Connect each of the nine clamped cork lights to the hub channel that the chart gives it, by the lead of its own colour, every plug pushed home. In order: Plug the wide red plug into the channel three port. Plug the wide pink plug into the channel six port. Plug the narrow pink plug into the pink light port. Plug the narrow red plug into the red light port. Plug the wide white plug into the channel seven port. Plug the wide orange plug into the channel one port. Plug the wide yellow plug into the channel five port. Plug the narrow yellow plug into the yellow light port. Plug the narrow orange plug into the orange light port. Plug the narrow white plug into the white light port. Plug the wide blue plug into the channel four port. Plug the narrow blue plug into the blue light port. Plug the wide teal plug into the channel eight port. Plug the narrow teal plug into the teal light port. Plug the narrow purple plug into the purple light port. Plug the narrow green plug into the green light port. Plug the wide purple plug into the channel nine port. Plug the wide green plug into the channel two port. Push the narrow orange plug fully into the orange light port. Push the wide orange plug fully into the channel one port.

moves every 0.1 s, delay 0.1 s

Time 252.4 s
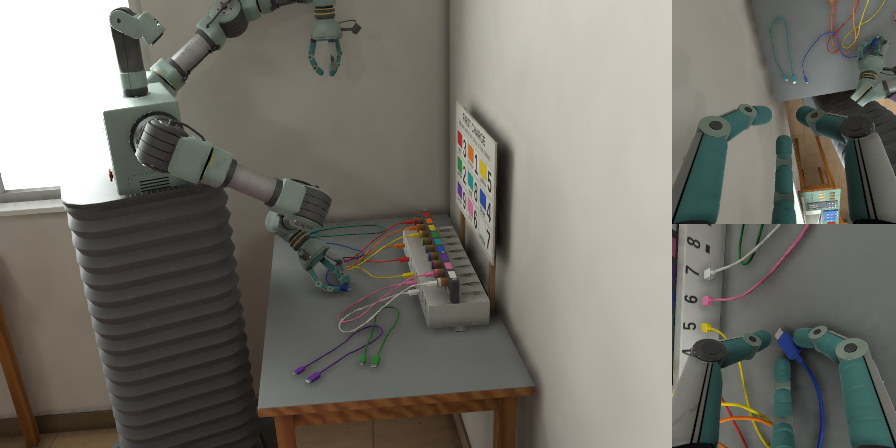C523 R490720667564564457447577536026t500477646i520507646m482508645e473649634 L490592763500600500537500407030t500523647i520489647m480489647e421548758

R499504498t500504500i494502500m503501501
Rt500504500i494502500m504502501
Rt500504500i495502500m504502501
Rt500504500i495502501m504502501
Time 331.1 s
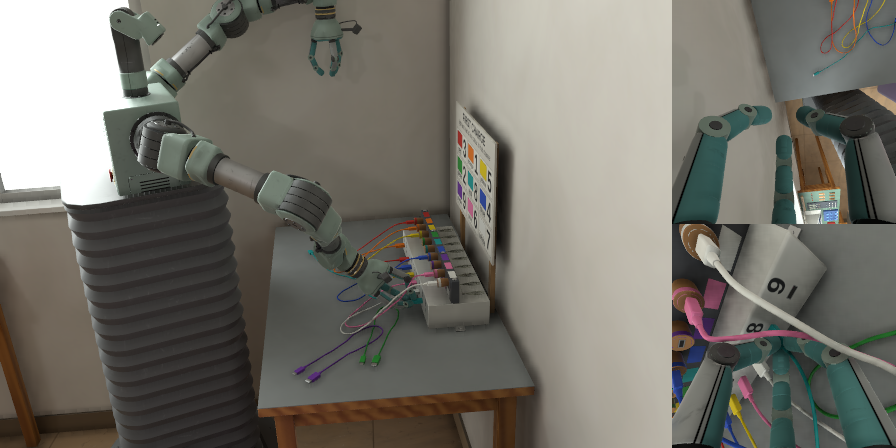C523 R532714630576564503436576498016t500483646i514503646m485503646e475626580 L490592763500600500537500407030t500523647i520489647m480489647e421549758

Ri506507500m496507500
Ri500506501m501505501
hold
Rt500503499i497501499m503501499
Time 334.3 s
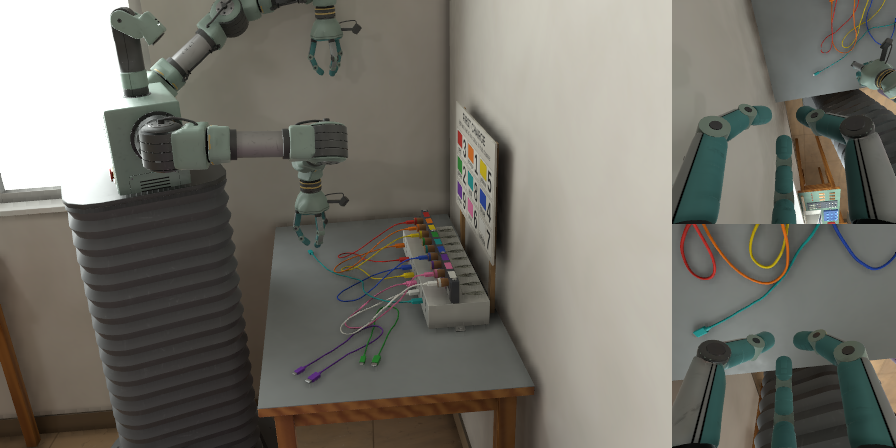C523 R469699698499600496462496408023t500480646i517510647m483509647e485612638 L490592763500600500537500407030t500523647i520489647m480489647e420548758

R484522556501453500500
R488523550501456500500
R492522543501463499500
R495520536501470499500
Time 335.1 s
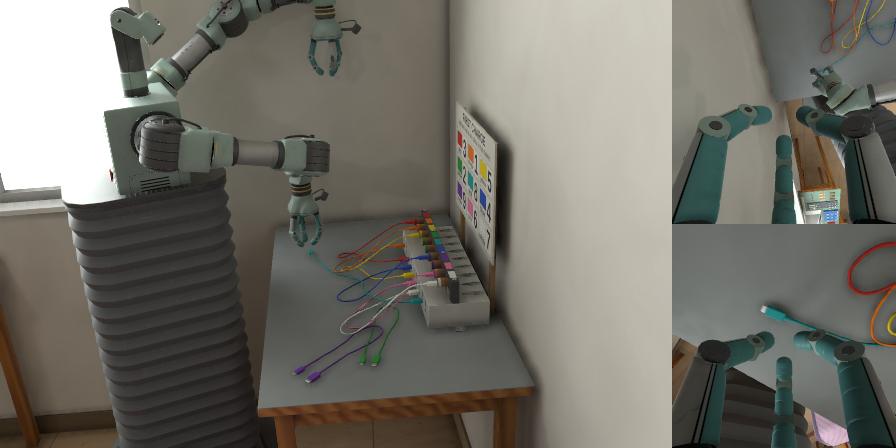C523 R465711723501600497529496404023t500480646i517510647m483510647e474627661 L490592763500600500537500407030t500523647i520489647m480489647e420548758

R499500501
hold
hold
hold
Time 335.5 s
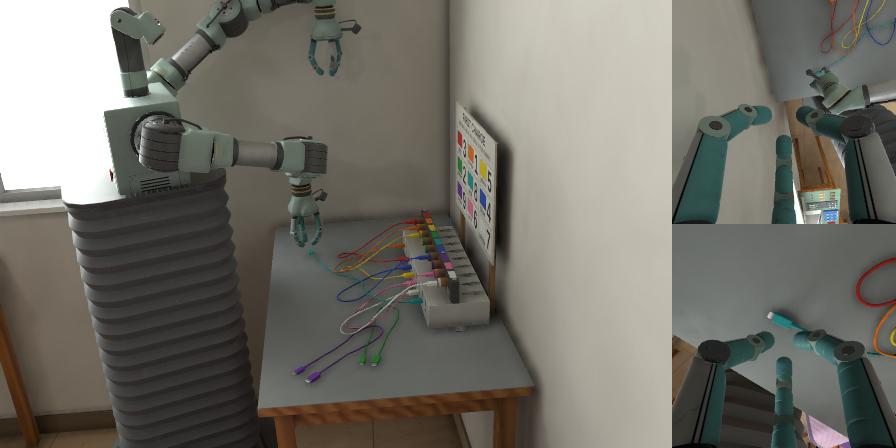C523 R465712724501600496531496405023t500480646i517510647m483510647e474627661 L490592763500600500537500407030t500523647i520489647m480489647e420548758

hold
R500499498
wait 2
R503506502501498500500
R506512505501496499500
R507517506
R505516505
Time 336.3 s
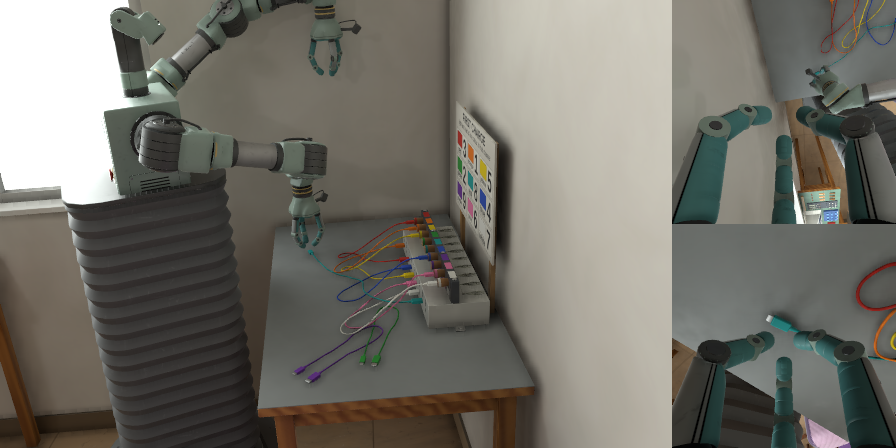C523 R466715725501600497534497406023t500480646i517510647m483510647e473630662 L490592763500600500537500407030t500523647i520489647m480489647e421548758

R503515503500499500500
R501513501
R500512499
R500510499t500503500i498498500m503498500
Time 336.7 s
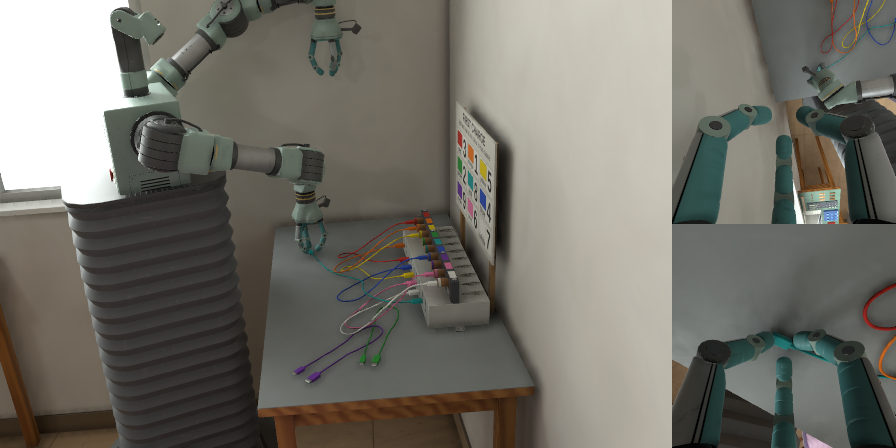C523 R467719726501600497534496406023t500480646i517510647m483510647e470633663 L490592763500600500537500407030t500523647i520489647m480489647e421548758

R500508498t500504498i494496497m506497497
Rt500505498i492496496m507496496
Ri494497497m505497497
R501503496
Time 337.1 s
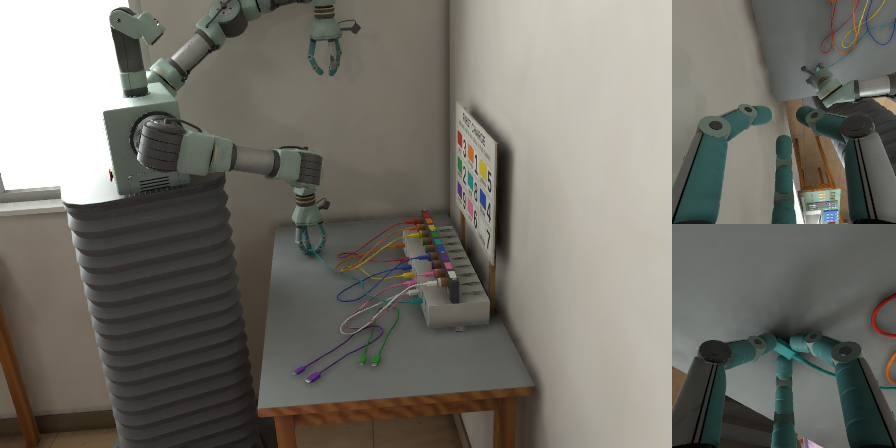C523 R467721727501600497535497406014t500484644i513507645m487507644e470634664 L490592764500600500537500407030t500523647i520489647m480489647e421548758

R500498496t500502500i496498498m504498498
R500493496t500503500i495498498m506498498
R500488496t500504499i494497497m507497497
R500483498t500505498i492496496m508496496
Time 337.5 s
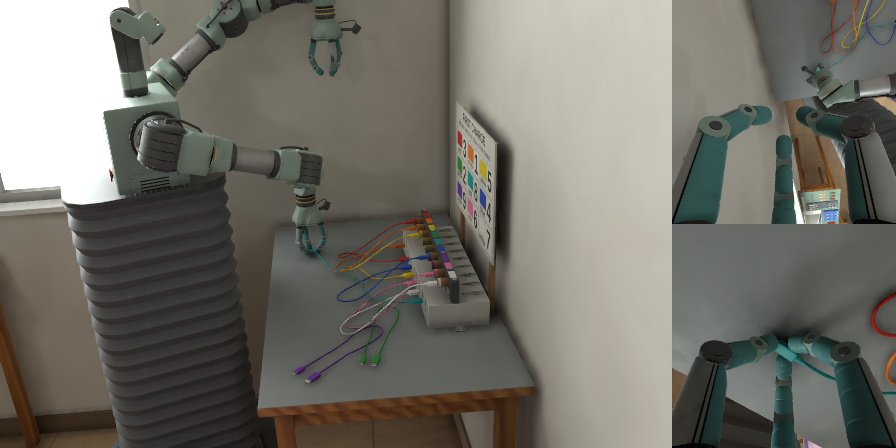C523 R467720726501600497534497406013t500485645i512507645m487507644e470634663 L490592763500600500537500407030t500523647i520489647m480489647e421548758

R499481499t500506498i490495496m509495496
R499482499t500505498i489496495m510496495
Rt500504498i488496494m512496494
R499493498i487496493m514497493
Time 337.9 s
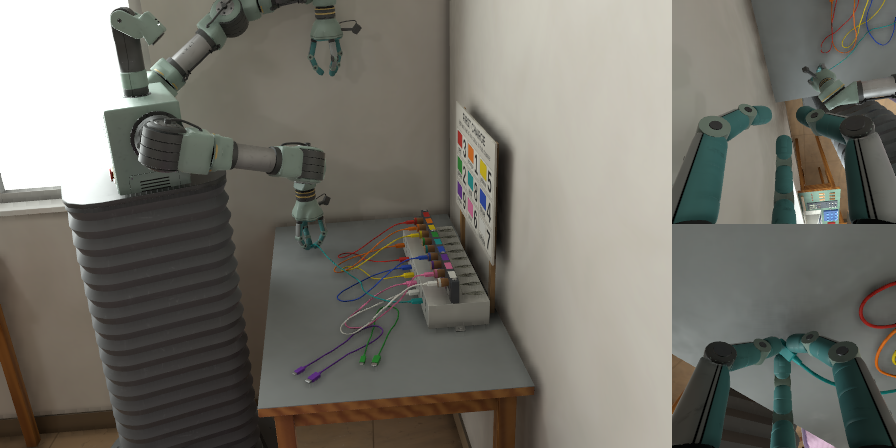C523 R467715726501600497535497406008t500489643i512505645m488505644e472630663 L490592763500600500537500407030t500523647i520489647m480489647e420548758

Rt500504498i486496492m515496492
Ri484496492m516496492
Rt500505498i483495491m517496491
Ri482495490m518495490
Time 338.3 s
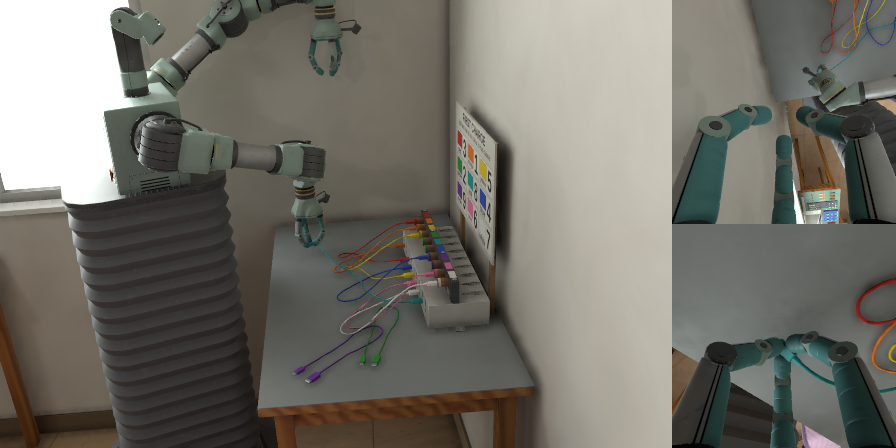C523 R467715726501600497534497406007t500490643i511504644m488505644e472630663 L490592763500600500537500407030t500523647i520489647m480489647e421548758

R500498498t500506497i481495489m519495489
R500494491500502500500m520495489e505494495
R501490483500506500500
R502485473500514500500i480495489
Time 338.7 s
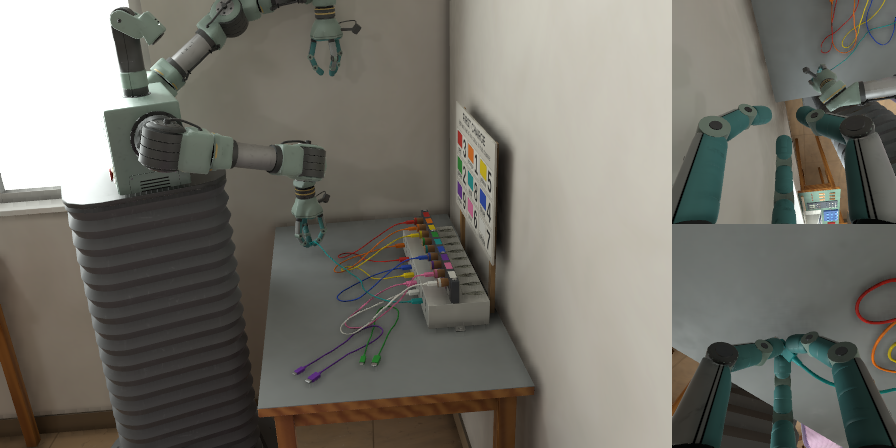C523 R468714725501600497534496406007t500491643i511505644m488505644e474628661 L490592763500600500537500407030t500523647i520489647m480489647e421548758

R503481465501523500500m520496489
R506478459501533500500i480495488
R507477455500540500500t500505497m521496488
R510476453500545501500i479495488
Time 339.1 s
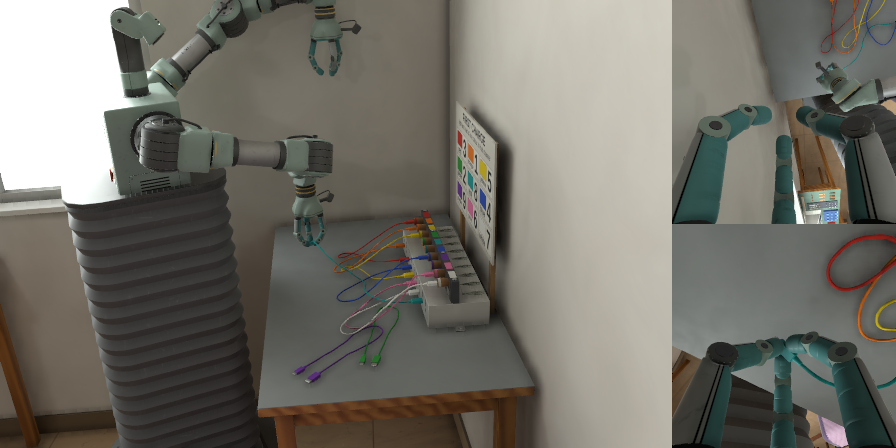C523 R469709715501600497509497400007t500491643i511505644m488505644e480622650 L490592763500600500537500407030t500523647i520489647m480489647e421548758

R512475451500547501500
R517475448503547500500t500504498
R520475447506547499500m522496488
R525475446509546496500i479496487
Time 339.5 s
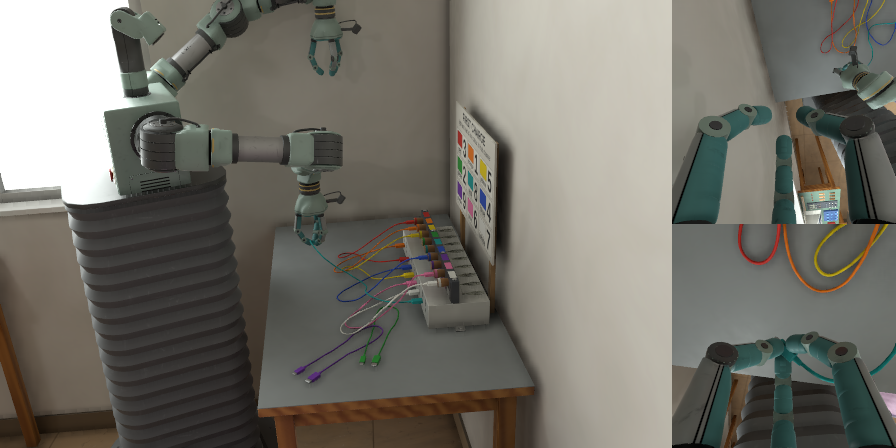C523 R473701700500600499460499408007t500491643i511505644m489505644e486614634 L490592763500600500537500407030t500523647i520489647m480489647e421548758

R528476447510546494500i478496487
R533478449511545490500t500503498
R539479452510545488500
R546481456509544484500m522496488
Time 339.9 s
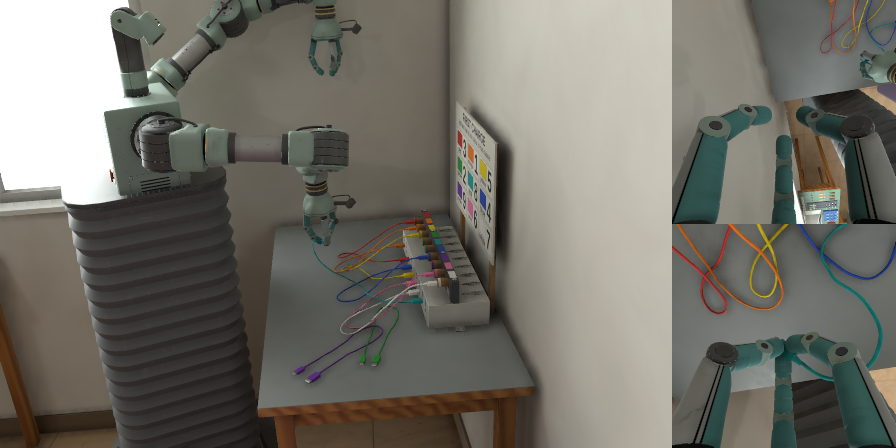C523 R483694683509599508422512439007t500491643i511505644m489506644e487608612 L490592763500600500537500407030t500523647i520489647m480489647e421548758

R553483461508542482500t500503499
R559487466506538480500t500502499i478496487
R565491471504534479500m522497487
R569496477502525479500i478497487
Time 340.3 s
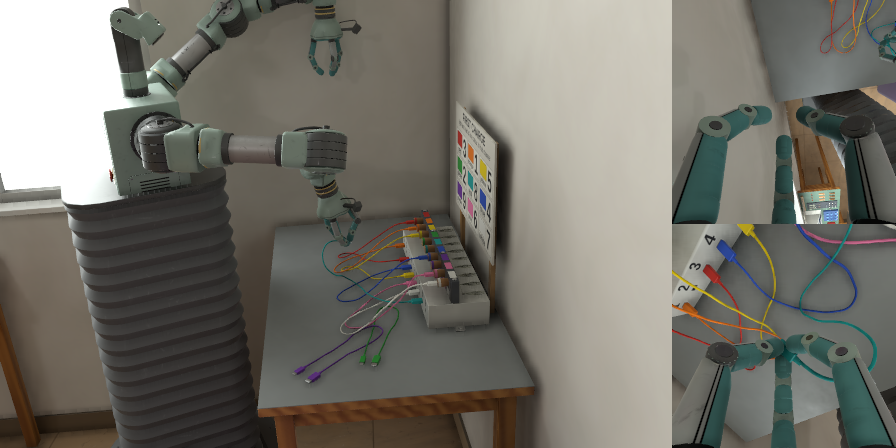C523 R500690671532595507408532480007t500491643i511505644m489506644e486605602 L490592763500600500537500407030t500523647i520489647m480489647e421548758

R571501482501515480500
R567507489500507484500i478497488m522497488
R562512494500503488500t500501500
R552515499e501515513
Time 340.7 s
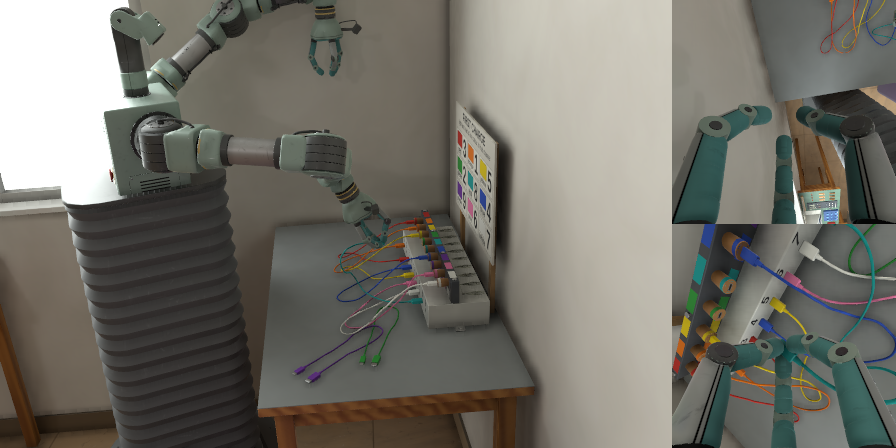C523 R523690665550586501414550497007t500491643i511505644m489506644e486609602 L490592763500600500537500407030t500523647i520489647m480489647e421548758

R543515502e501514515
R532513503500499498500i478497487e501512515
R522509503e501510513
R512505502
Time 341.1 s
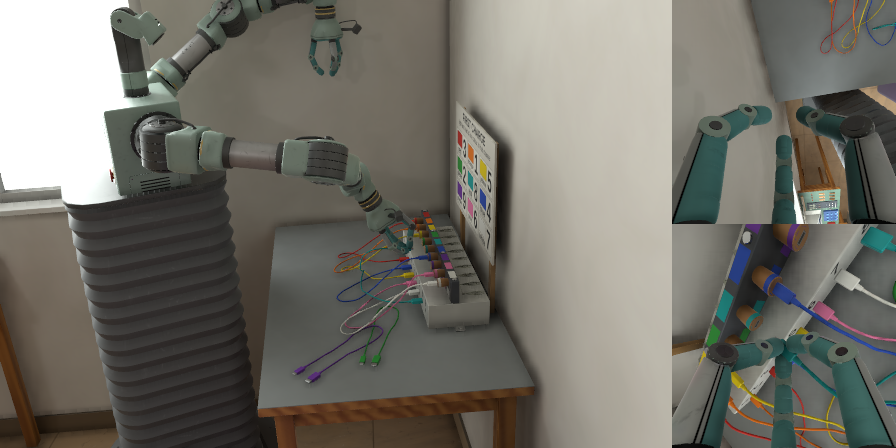C523 R537695665554584501416554497007t500491643i511505644m489506644e486612606 L490592763500600500537500407030t500523647i520489647m480489647e420548758

Rt500500499i477498487m523498487
hold
R499499500i478498487m522498488
Rt500500501
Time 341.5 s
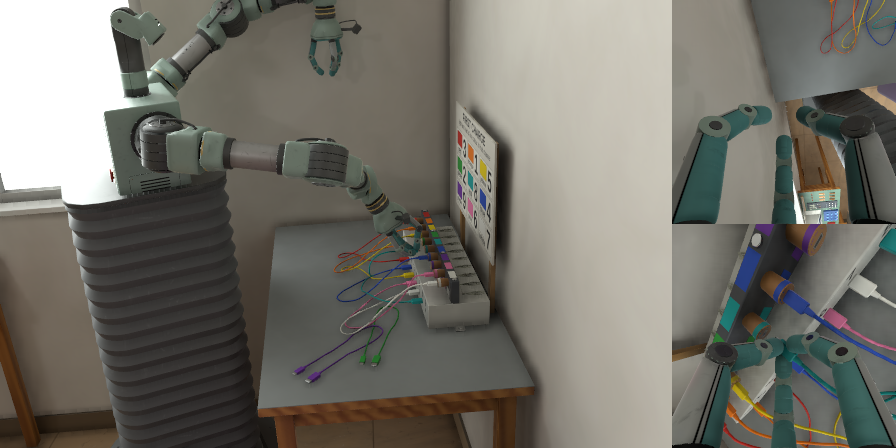C523 R539696665554584501416554496007t500490642i511505644m489506644e486613606 L490592763500600500537500407030t500523647i520489647m480489647e420548758

hold
hold
hold
R498498501
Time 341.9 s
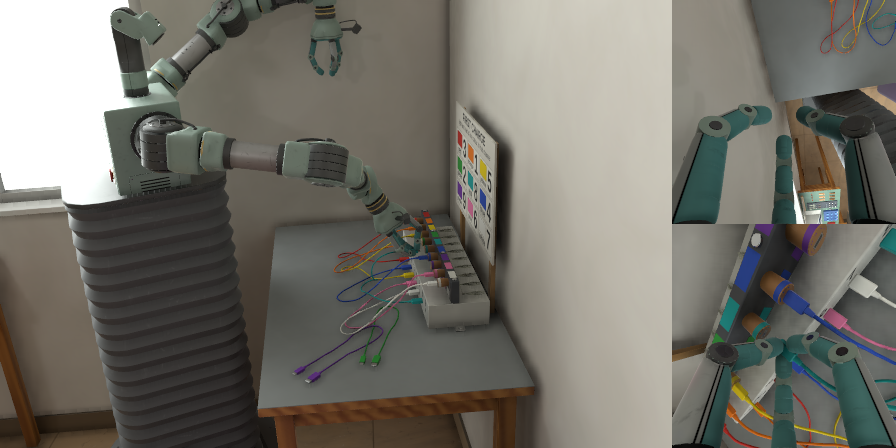C523 R539696665554584501416554496007t500491643i511505644m489506644e486613606 L490592763500600500537500407030t500523647i520489647m480489647e421548758

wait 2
R502497502500500499500
R505497504500500498500
R507497504
R506497502
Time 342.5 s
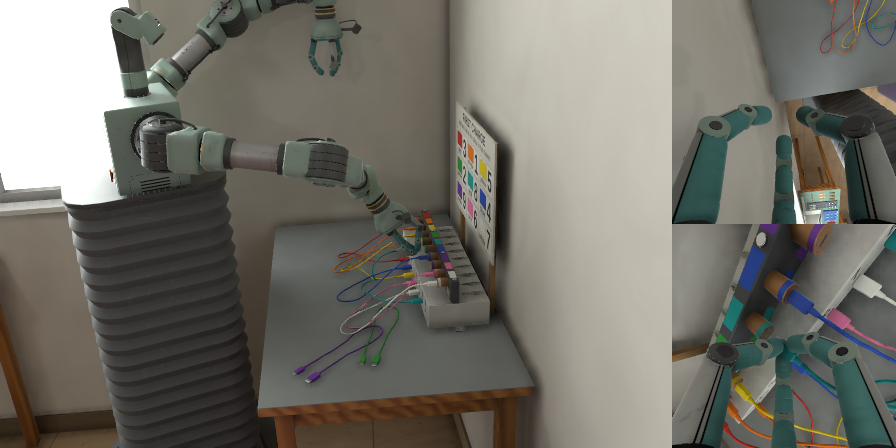C523 R541696666555583501417555496007t500491643i511505644m489506644e486613607 L490592763500600500537500407030t500523647i520489647m480489647e421548758

R505498501
R504498500
R504498500
R504498499
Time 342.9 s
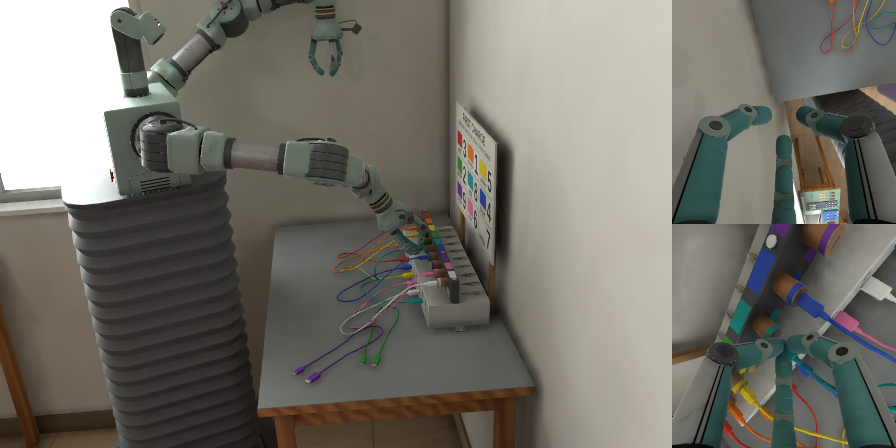C523 R543696667556583501417556496007t500491643i511506644m489506644e486613608 L490592763500600500537500407030t500523647i520489647m480489647e420548758

hold
hold
Rt500507495i483490489m516489489
hold
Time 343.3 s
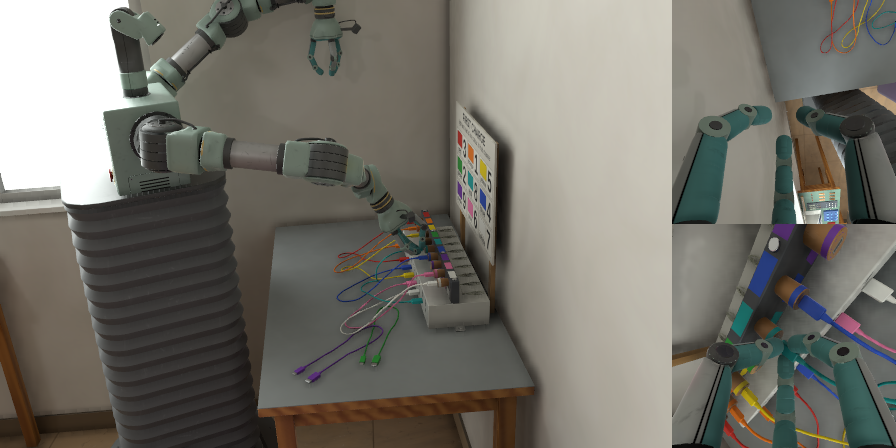C523 R543696666556583501417556496007t500492643i512506645m490508644e486613608 L490592763500600500537500407030t500523647i520489647m480489647e421548758

hold
Ri482494490m516491490
Ri482498491m517495491
hold
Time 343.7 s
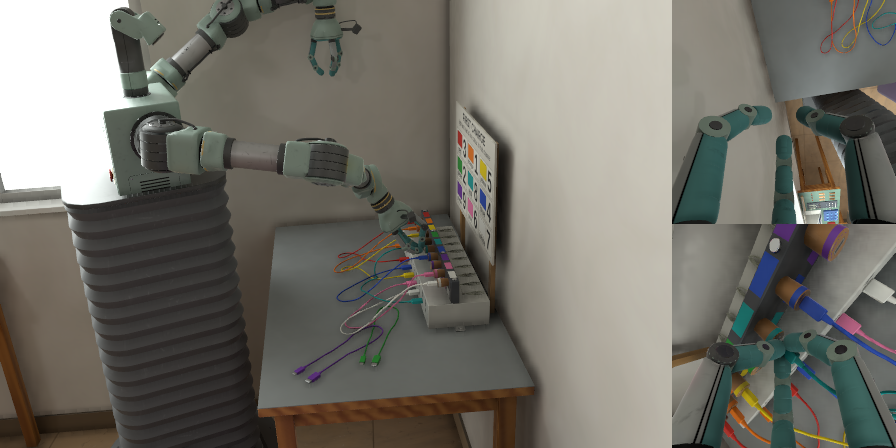C523 R543696666556583501417556496005t500493641i512502643m489504643e486613608 L490592763500600500537500407030t500523647i520489647m480489647e421548758

Rt500505498
R500499500500500494500t500509495i477495486m522491486
R501500500500500485500t500510494i475494485m524490484
R501501500501500476500
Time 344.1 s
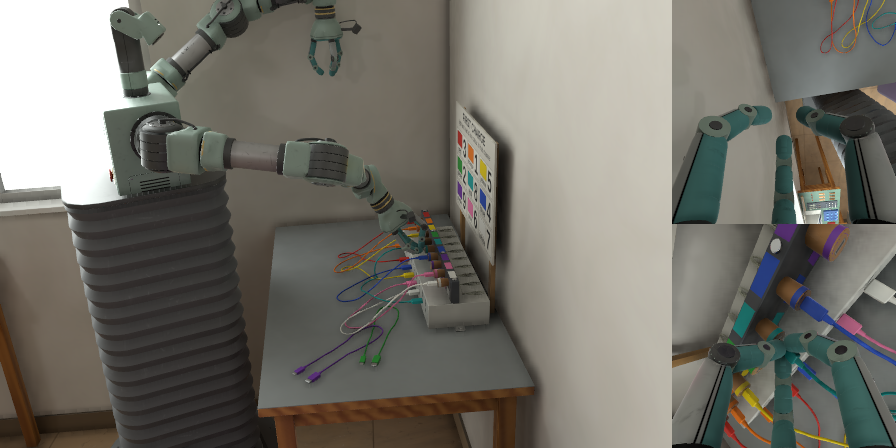C523 R544696667559580501420559496004t500494641i511502643m489505643e486614608 L490592763500600500537500407030t500523647i520489647m480489647e421548758

R502501500501500470500
R504501500502500467500m524490484
R505502500502500467500t500503498i474496484m525491483
R507501501502500471500i473496484
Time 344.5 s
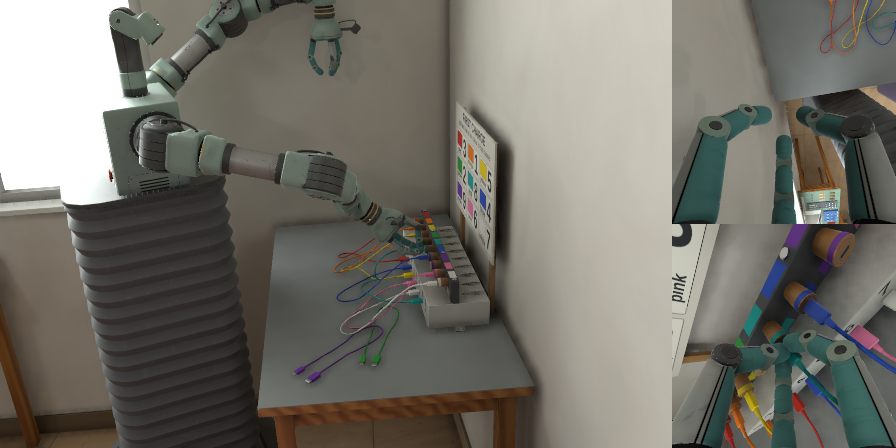C523 R544696666581558501442581497001t500498638i511501643m490506643e484624607 L489592763500600500537500407030t500523647i520489647m480489647e421548758

R509499501t500501499i473496483
R509499501t500501500i472497483m523490484
R509497501501500495500t500500501i473497484
R506497500t500499501
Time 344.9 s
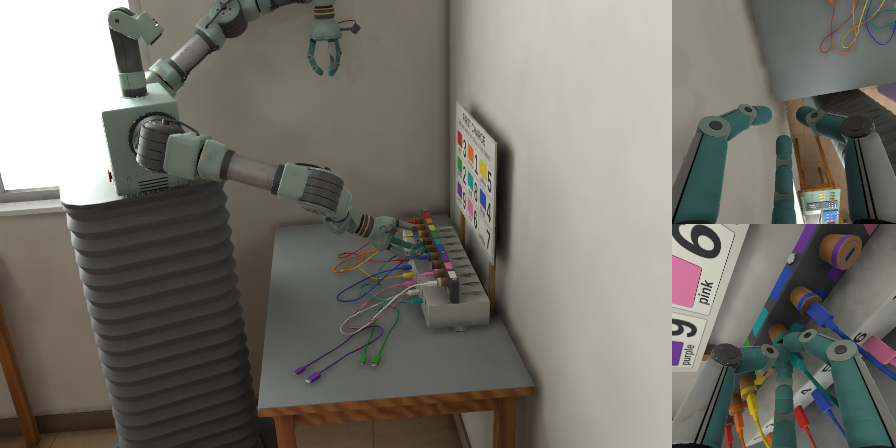C523 R545696667589545502455589497000t500499638i512501643m491506643e482630608 L490592763500600500537500407030t500523647i520489647m480489647e421549758

R501497500t500503498i476492484m521487485
R498497500
R496497500m521488485e501499503
R496497500t500504498i476494485
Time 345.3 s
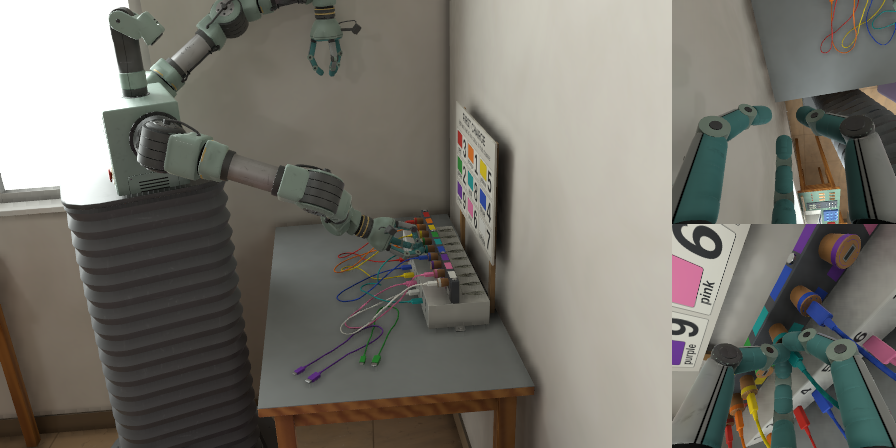C523 R544696667590544502456590498001t500498638i512500643m491504643e482630608 L490592763500600500537500407030t500523647i520489647m480489647e421549758

Rt500505497m521490486
R498496500t500502499i487497494m511495494
Rt500500499i499500500m501500500
R499497500t500498500i501501500m499501500
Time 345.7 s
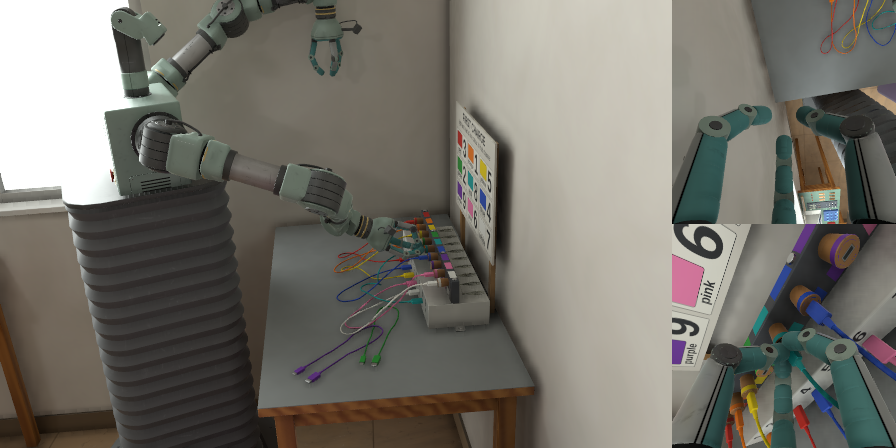C523 R544696667590543502457590498002t500497639i513500644m490505643e483630608 L490592763500600500537500407030t500523647i520489647m480489647e421548758

Rt500497500i502501499m498501499
Rt500496500i503502499m497501499
Rt500496501
Rm498501500
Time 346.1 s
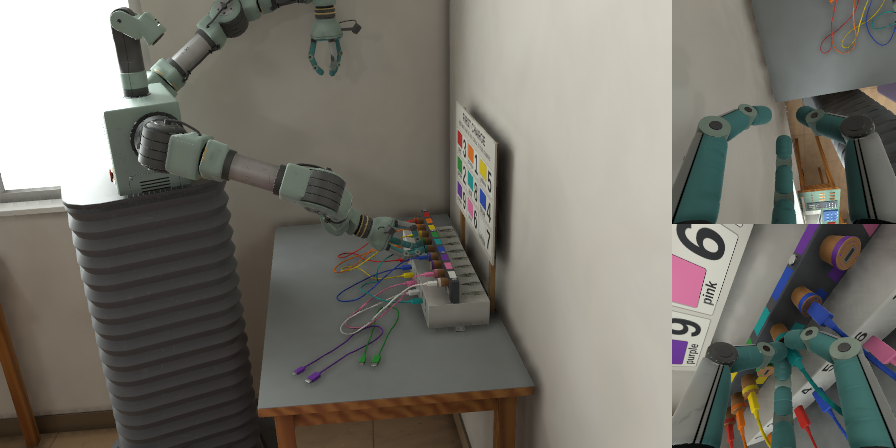C523 R544696666590543502457590498009t500494639i516501643m487506643e483630608 L490592763500600500537500407030t500523647i520489647m480489647e421548758

Rt500493504i502504502m497502502
Rt500489506i502507503m496503503
Rt500488506i502507503m496504503
Rt500491504i502506502m496503502
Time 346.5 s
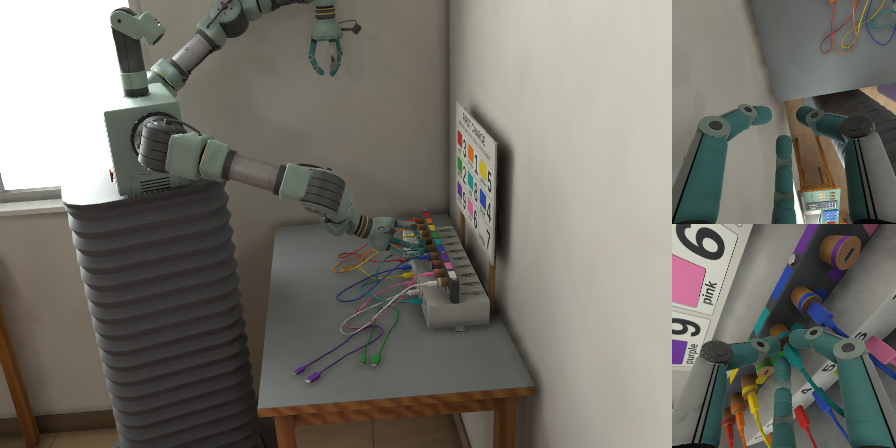C523 R544696666590543502457590498021t500483644i518507645m483509645e483630608 L490592763500600500537500407030t500523647i520489647m480489647e421548758

Rt500495502m497502501
Rt500497501
Ri501502501m499501501
hold
R495499500500500497500i501502500
R488501498501498492500i501502500
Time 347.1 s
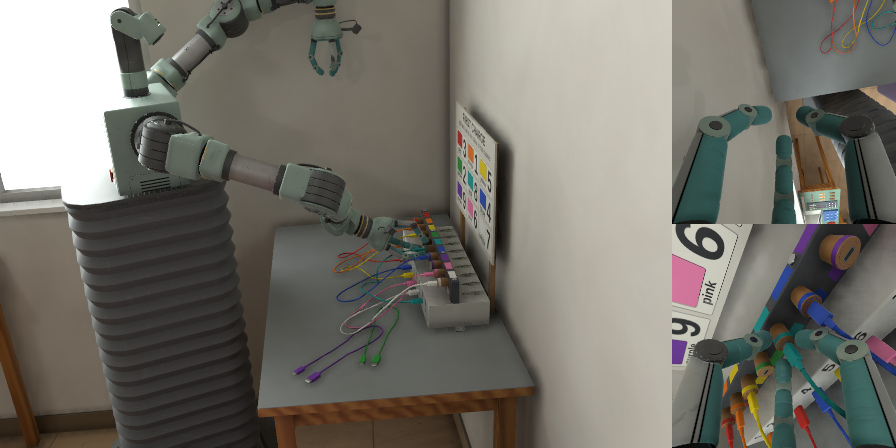C523 R544696666590543502457590498029t500478646i519511647m480511647e483630608 L490592763500600500537500407030t500523647i520489647m480489647e421548758

R481503498502497488500
R477503496502496485500
R479502497502496487500t500508500i493496500m508496500
R486501498501497491500t500512500i490493500m511494500
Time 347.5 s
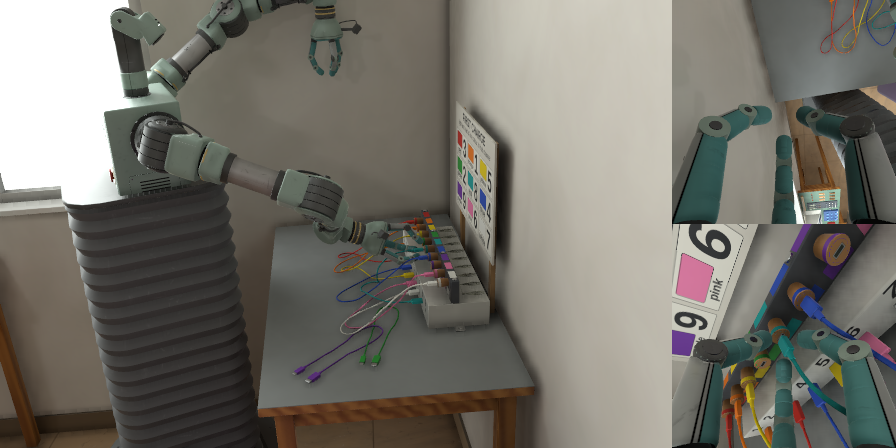C523 R539697666595532506468595498029t500478646i520512647m480511647e480636606 L490592763500600500537500407030t500523647i520489647m480489647e421548758

Ri490493500
Rt500504498i494496497m507496497
Rt500502500i497498499m503498499
Rt500504498i495497497m506497497
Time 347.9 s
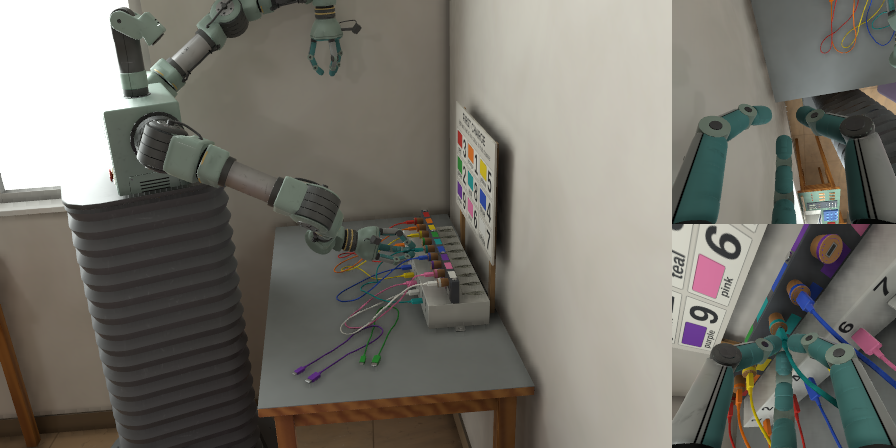C523 R537697666596527508473596498006t500489646i510506646m491505646e479638605 L490592763500600500537500407030t500523647i520489647m480489647e421548758

R500498500500501500500t500509497i489494495m511494495
R503498502500504500500t500509495i488493493m512493493
R507498502500505500500t500506497i492495495m507496495
R510498502i492496496m507496496
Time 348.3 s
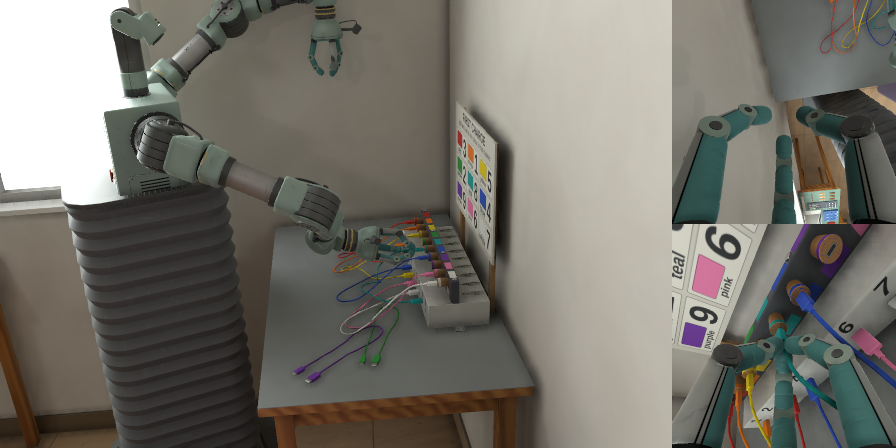C523 R537697666596527506473596498001t500491645i508505645m494504645e479639607 L490592763500600500537500407030t500523647i520489647m480489647e421548758

R511498501
Rt500506497i491495495m508495495
R508498499i490494495m509494495
hold
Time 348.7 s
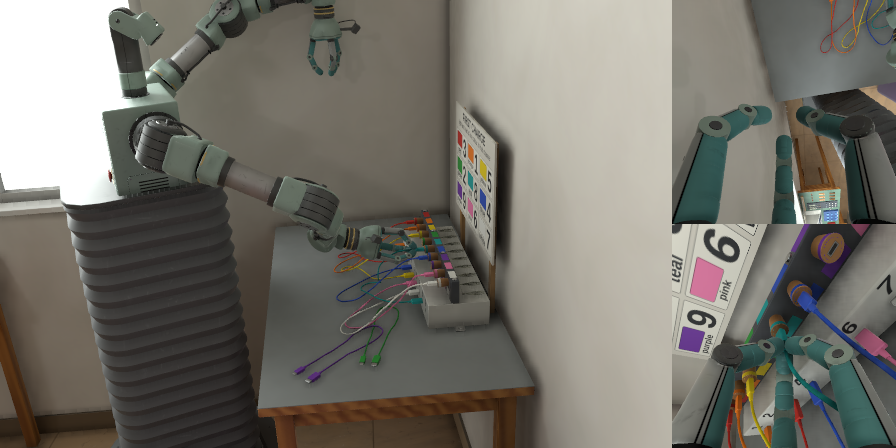C523 R539697666596527504473596499001t500492645i508505645m494504645e479639608 L490592763500600500537500407030t500523647i520489647m480489647e421549758

Rt500506497
hold
hold
R503497499
R500497499
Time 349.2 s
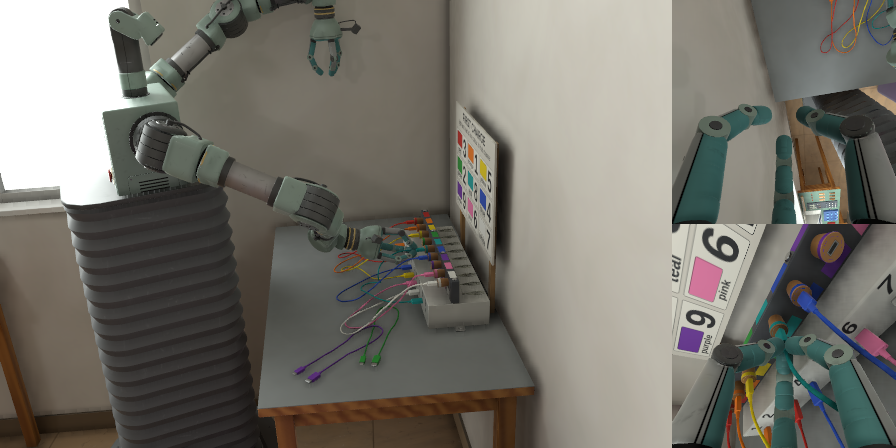C523 R539697666596527504473596499001t500492645i508505645m494504645e479639608 L490592763500600500537500407030t500523647i520489647m480489647e421549758

R498497499
R498498499i491494495
R498498499t500501499i496497497m503498497
Rt500491501i505503500m493503500
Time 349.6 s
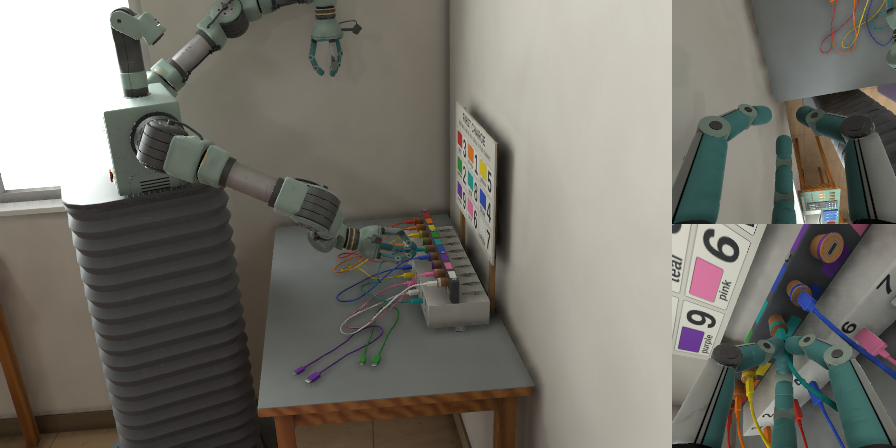C523 R538697666596527504473596499001t500491645i508505645m494504645e479639608 L490592763500600500537500407030t500523647i520489647m480489647e421548758

Rt500485501i512507501m487507501
Rt500485502i513507502m486508502
Rt500491501
Ri504502501m495503501
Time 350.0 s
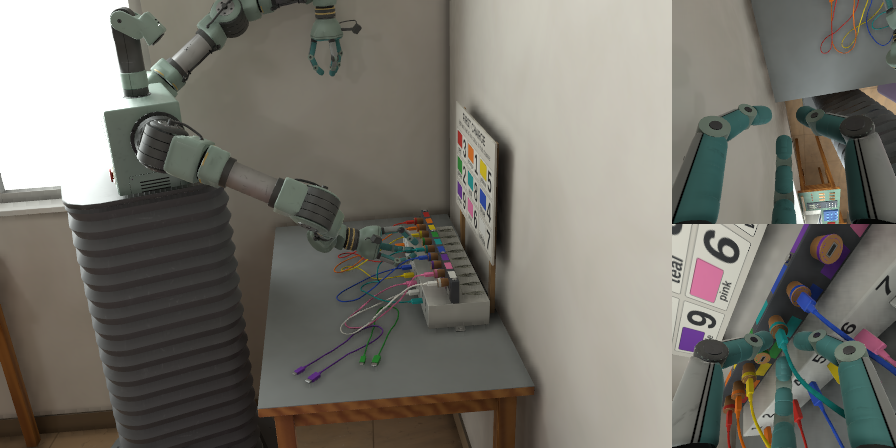C523 R538697666596527503473596499030t500476647i520511647m481511646e479639607 L490592763500600500537500407030t500523647i520489647m480489647e421548758

Ri501501500
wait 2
R490488501t500501499i498499499m502499499
R481479499500501502500t500505498i493496497m507496497
R473472491500503513500t500503500i497498500m503498500e505480480
